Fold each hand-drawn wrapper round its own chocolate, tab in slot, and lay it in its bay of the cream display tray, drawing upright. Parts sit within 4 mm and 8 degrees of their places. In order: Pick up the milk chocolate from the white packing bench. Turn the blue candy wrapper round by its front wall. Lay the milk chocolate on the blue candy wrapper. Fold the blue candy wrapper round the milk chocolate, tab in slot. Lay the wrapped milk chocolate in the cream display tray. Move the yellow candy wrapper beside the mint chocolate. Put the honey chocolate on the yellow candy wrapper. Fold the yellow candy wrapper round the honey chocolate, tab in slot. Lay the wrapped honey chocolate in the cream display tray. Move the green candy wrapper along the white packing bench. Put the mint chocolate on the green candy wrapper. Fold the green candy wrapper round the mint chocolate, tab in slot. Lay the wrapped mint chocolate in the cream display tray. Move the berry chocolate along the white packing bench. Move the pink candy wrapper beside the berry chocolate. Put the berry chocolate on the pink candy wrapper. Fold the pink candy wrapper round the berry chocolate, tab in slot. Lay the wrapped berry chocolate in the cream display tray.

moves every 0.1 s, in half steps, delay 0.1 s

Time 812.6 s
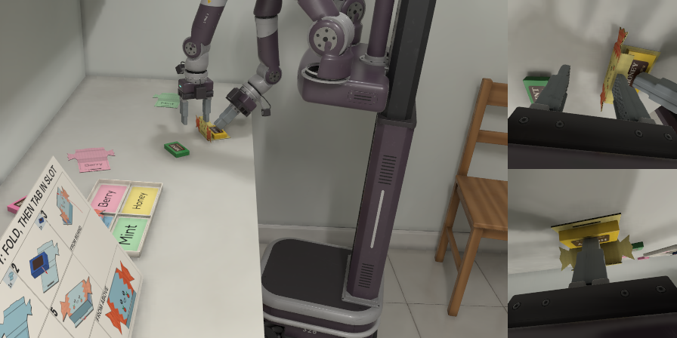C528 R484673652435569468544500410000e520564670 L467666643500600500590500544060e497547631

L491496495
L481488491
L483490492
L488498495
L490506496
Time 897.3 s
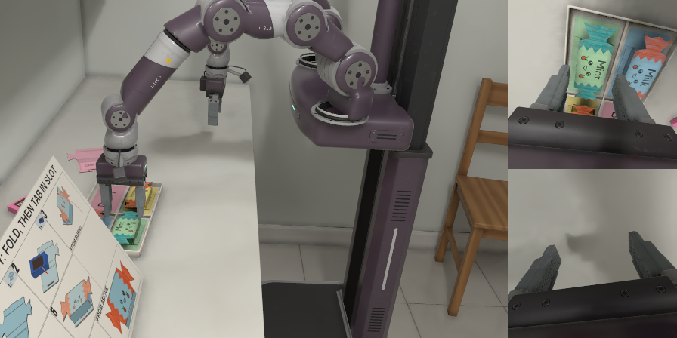C528 R483662641500600500495500400094e496536640 L442664506500600500400500502059e489559521

R500498494 L550494546499448501500
L566492547500430500507
L574492547501420499500
L576492548501418499506
R501498501 L576494548500418500500
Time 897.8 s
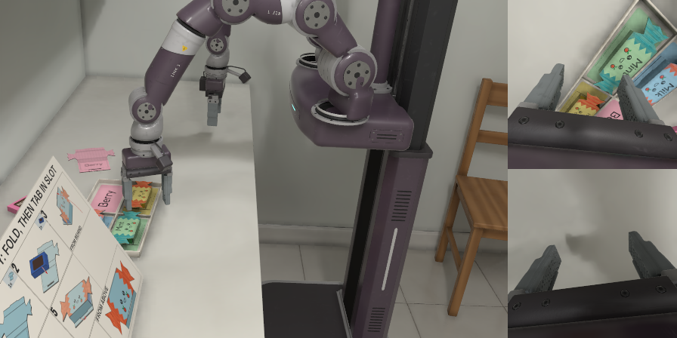C528 R483661640500600500495500400094e496536639 L454663516500600499411499454074e495550526

L577494546500420500506
L577494546501420499500
L575492545501418499506
L573494545501420499500
L570494542501426499500
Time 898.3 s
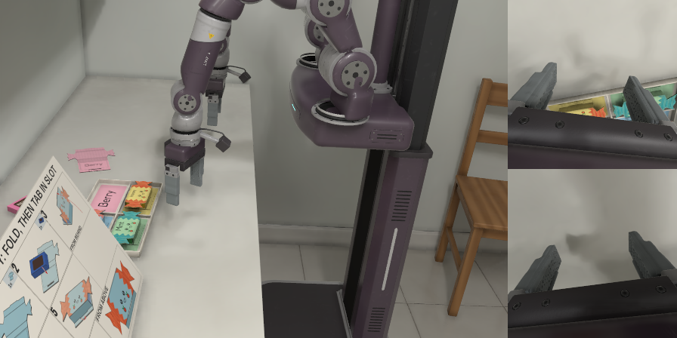C528 R483661640500600500495500400094e496536639 L474662528499600499465499406092e502541533

L555496535501442499500
L539496522501462499500
L519498512501482499500
L507498504501494499500
hold
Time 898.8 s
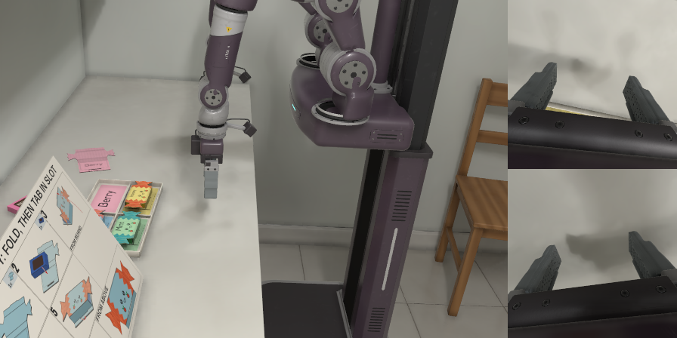C528 R483661640500600500495500400094e496536639 L486661535500600500509500400092e506538537

hold
hold
B498502495
B495506487
B491512477
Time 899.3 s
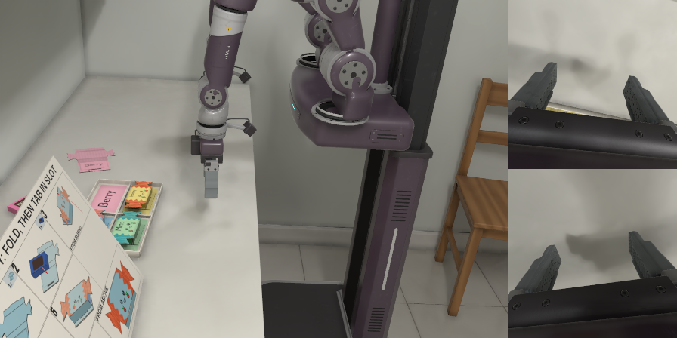C528 R483661640500600500495500400094e496536639 L486661536500600500509500400092e506538537

B487516468
B483521458
B480525450
B478529442
B475532435
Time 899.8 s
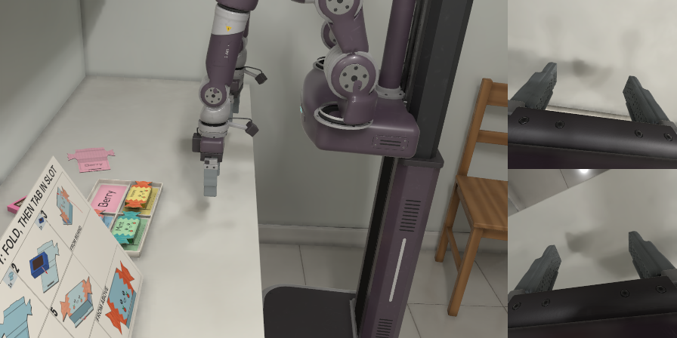C528 R495661642500600500484500401094e510535639 L487661538500600500498500400092e508537537

B473536428
B471539423
B470541420
B469542417
B468543415
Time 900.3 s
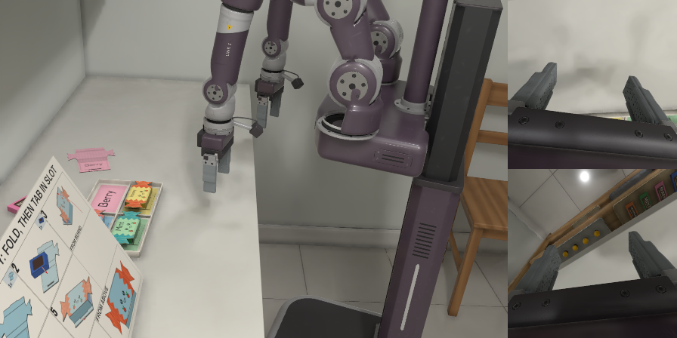C528 R527661640500600500457500410094e538536634 L490661542500600500471500404092e509538536

B468544414
B468543415
B469542417
B470541420
B471539424
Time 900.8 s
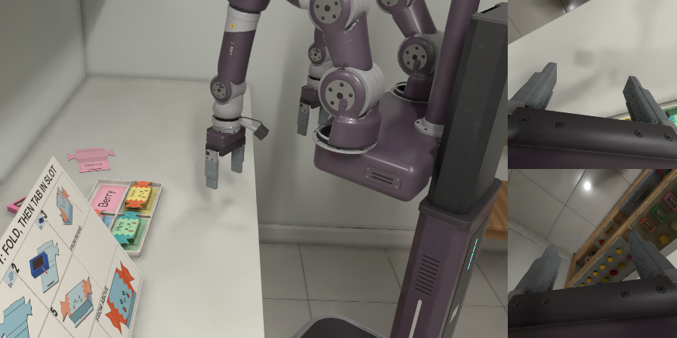C528 R559661628500600500432500427094e568536619 L494661546500600500443500418092e511538534

B473536429
B476532435
B478529442
B481525450
B484521459
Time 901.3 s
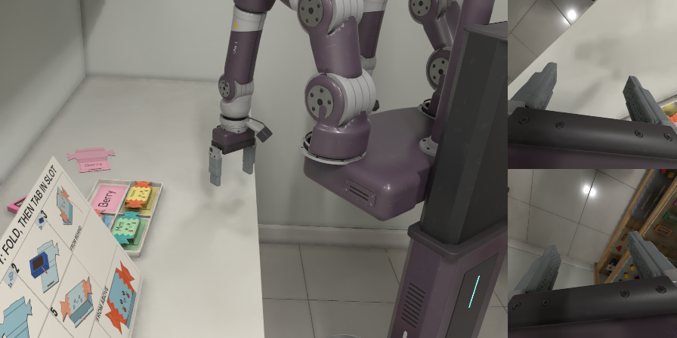C528 R582661611500600500416500446094e588536601 L498661548500600500425500434092e512538533

B487516468
B491511477
B495506487
hold
hold
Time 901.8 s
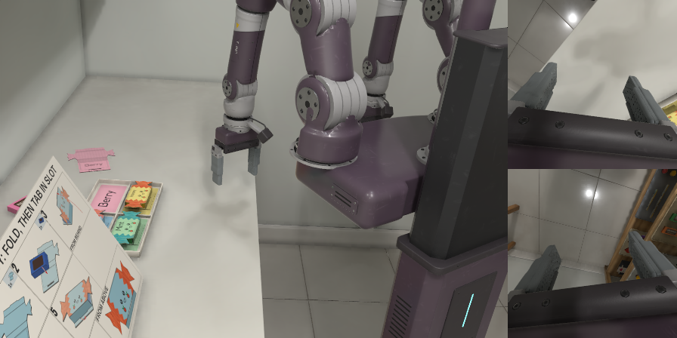C528 R590661603500600500411500455094e595536591 L500661548500600500418500443092e512538532

hold
hold
hold
hold
hold
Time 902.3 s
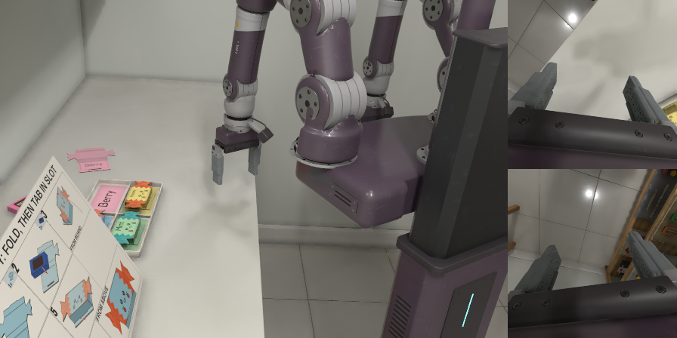C528 R590661603500600500411500455094e595536591 L500661549500600500418500443092e512538532

hold
L484500496503496503500
L463500493506492505500
L433500487509480508500
L410502485512472511500
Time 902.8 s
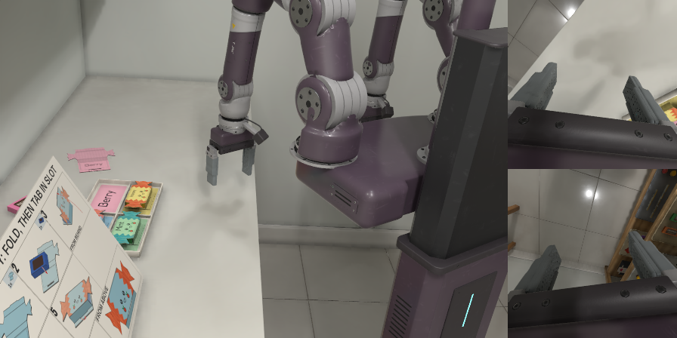C528 R590661603500600500411500455094e595536591 L495661548498600502421500439092e510538530

L396504483513468512500
L389504482513468515500
L387502480513470518500
L389502479512472516500
L389500479511476518500
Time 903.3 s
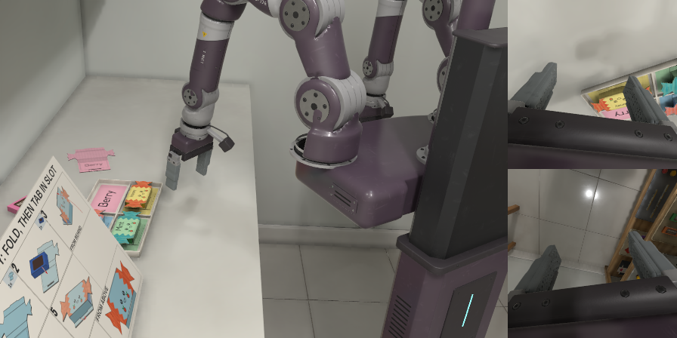C528 R590661603500600500411500455094e595536591 L468662544485598512440500420092e499541523

L389500476511478518500
Re499500501 L387500475509480519500e468530470
Re497500503 L387502475509482519500e472538469
Re496500504 L387500475509482519500e472540471
Re496500504 L387500475509484519500e472542474
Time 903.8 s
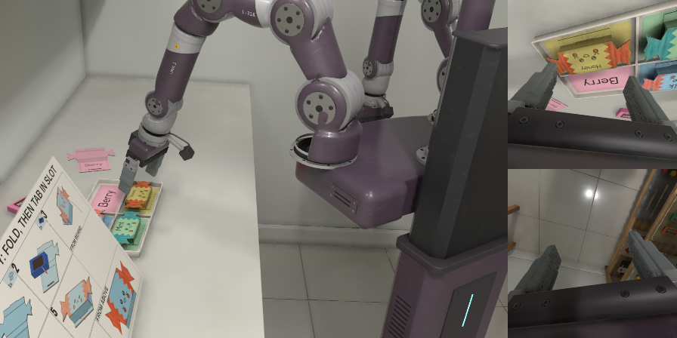C528 R590661603500600500411500455094e595535591 L439663540468594516456500410092e489548516

Re497498503 L387500475508486521500e471544476
Re500500503 L390500475508486521500e468548479
Re499500501 L390498475508488521500e468548481
L390498475508488521500
L389498476508490521500
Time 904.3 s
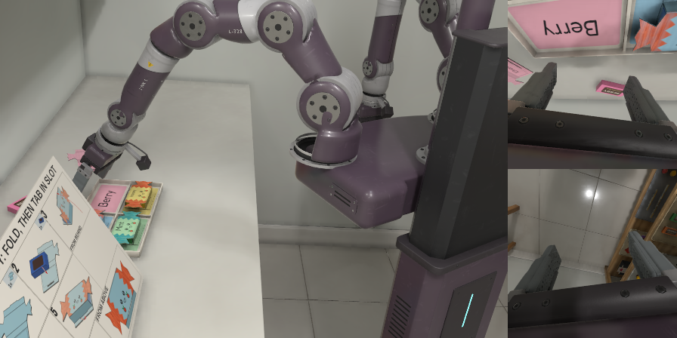C528 R590661603500600500411500455094e595535592 L411664535451586517467500406092e482560511

L393500477506490520500
L406502478505492518500
L424506482504494517500
L457504488
hold
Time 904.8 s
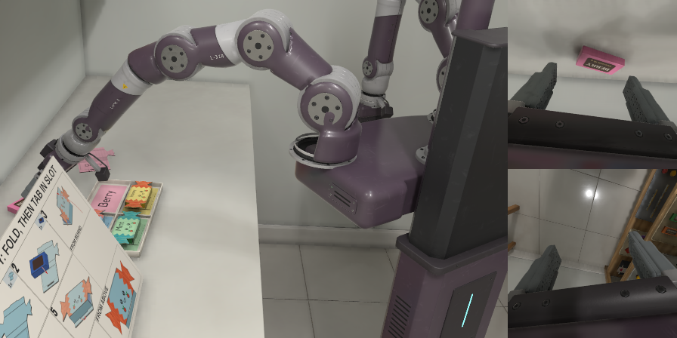C528 R590661603500600500411500455094e595535592 L387666531439577516474500403092e473574508

hold
hold
hold
hold
L496504499
L490510499
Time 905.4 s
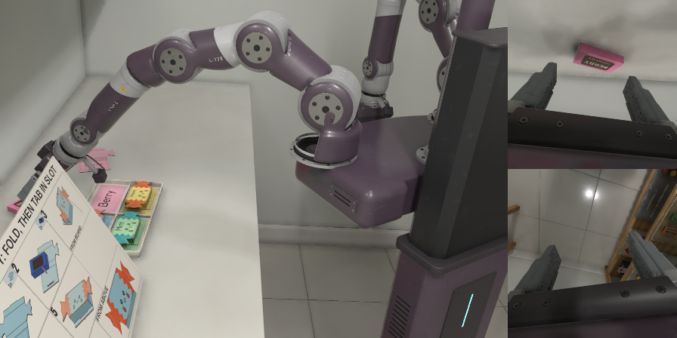C528 R590661603500600500411500455094e595535592 L386666530438577516474500403092e473576507

L484522496501498501500
L479528497
L477532498
L480528501
L487520502
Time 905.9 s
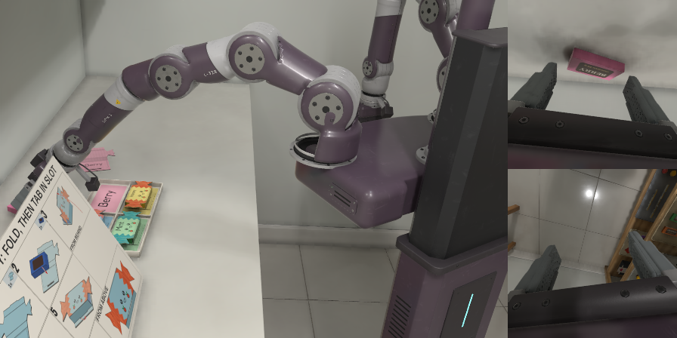C528 R590661603500600500411500455094e595535592 L381672530438577516475500403092e470585507

L493512502
L497504500
hold
hold
L503498500500500500497
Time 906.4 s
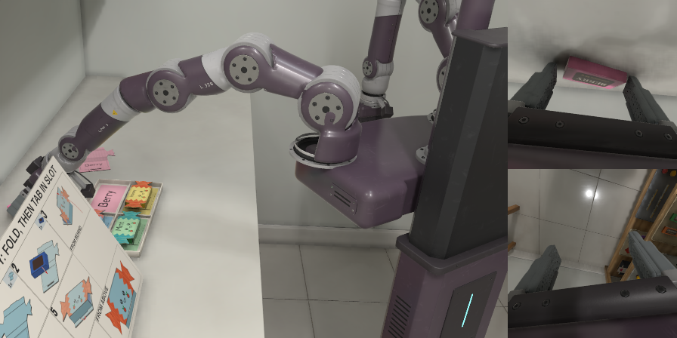C528 R590661603500600500411500455094e595535592 L378676530438576516475500403092e469591507

hold
L501496499500500500497
hold
L501496499500500500497
hold
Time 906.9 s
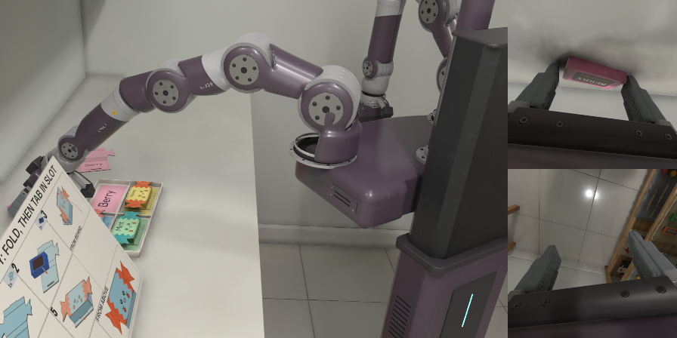C528 R590661603500600500411500455094e595535592 L378676530438577516475500403086e469591507

L503498500500500500497
hold
L503496500500500500497
hold
L501496499500500500497
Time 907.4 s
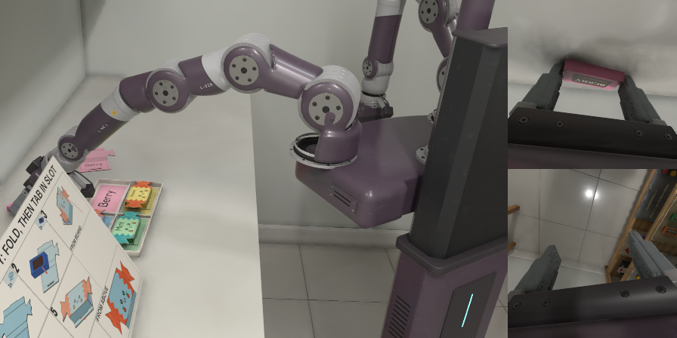C528 R590661603500600500411500455094e595535592 L378676531438577516475500403077e469591507

hold
L503498497499500501497
hold
L503498500500500500497
L503498500
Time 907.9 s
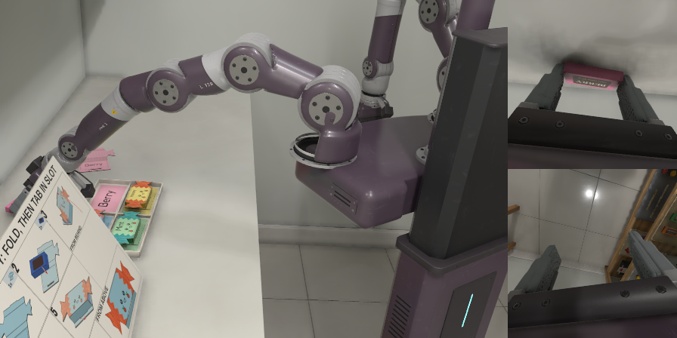C528 R590661603500600500411500455094e595535592 L378676530438576516475500403074e469591508

hold
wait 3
L501486499
L501470499
L503448500
L511440502
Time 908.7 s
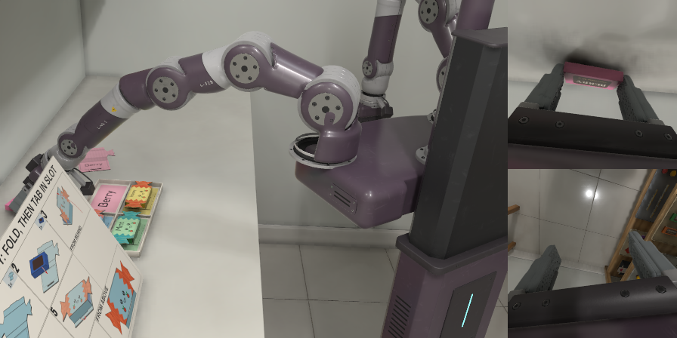C528 R590661603500600500411500455094e595535592 L378673531438577516475500403074e469588508

L532446513500504500500
L558462526500506500500
L582480538500510500500
L601492547500514500500
L608498551500516500500
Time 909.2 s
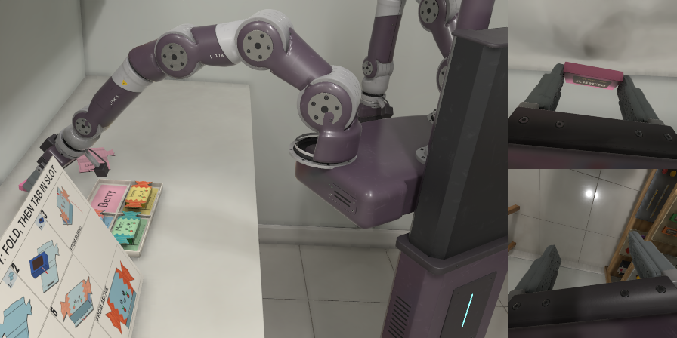C528 R590661603500600500411500455094e595535592 L389663535438576518471500404074e474572510

L610498552501516499500
L608498554501518499500
L608498554500518500500
L610498552500520500500
L610498552501522499500
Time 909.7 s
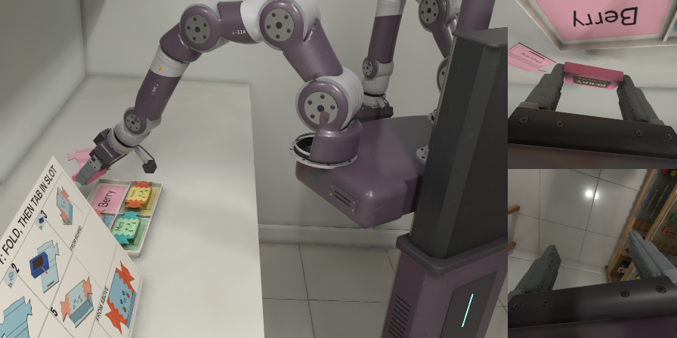C528 R590661603500600500411500455094e595535592 L416663548441576527458500409074e486561516

L610500552500522497500
L610500552500522497500
L610500552500524500500
L610498552500528500500
L610498552501528499500
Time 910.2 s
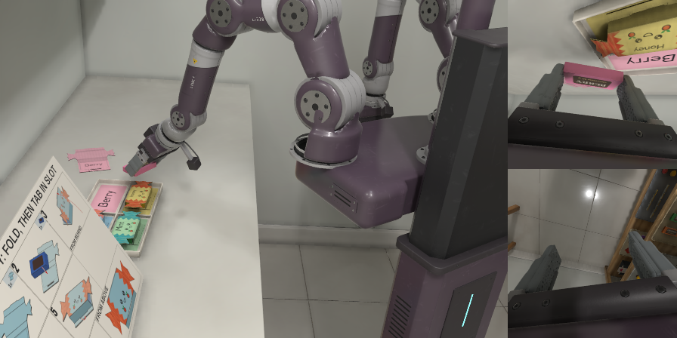C528 R590661603500600500411500455094e595535592 L441663560447577536443500418074e497556522

L611498554501528499500
L611498551501530499500
L611498551501532499500
L613500552501532499500
L608500551501532499500
